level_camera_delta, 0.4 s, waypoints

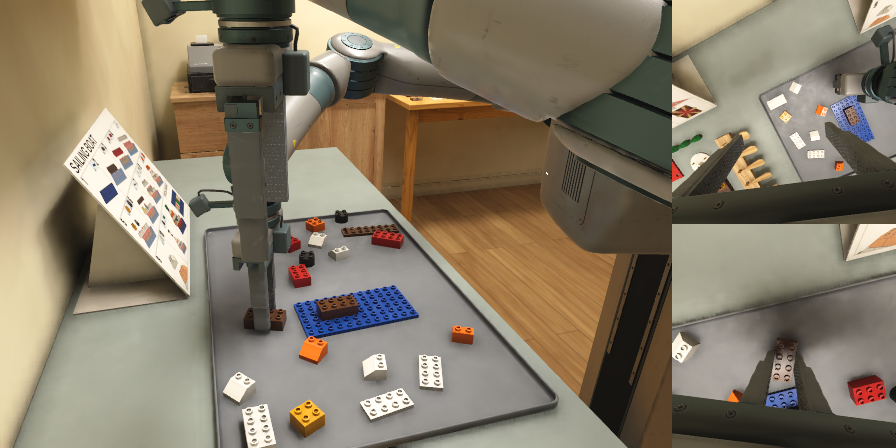R -116 471 663, 0 100 0, 11 0 99, 30. L -70 203 456, 0 100 0, 4 0 100, 128. Camera 1295, 0 42 91, 100 0 0

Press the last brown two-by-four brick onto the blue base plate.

R541452510500489500470 L500500500
